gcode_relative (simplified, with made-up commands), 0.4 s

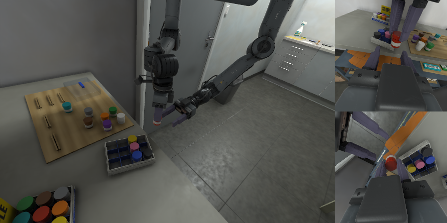R 409 -283 117, 0 -1 -100, 99 -16 0, 33. L 387 -230 79, 57 -79 -21, -81 -59 0, 60. Base. Camera 876 -345 527, -76 16 -63, 9 99 14

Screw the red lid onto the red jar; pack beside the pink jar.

T1 G91 G1 X-18.0 Y44.2 Z0.2 A0.0 B-0.1 C41.4 S0.0
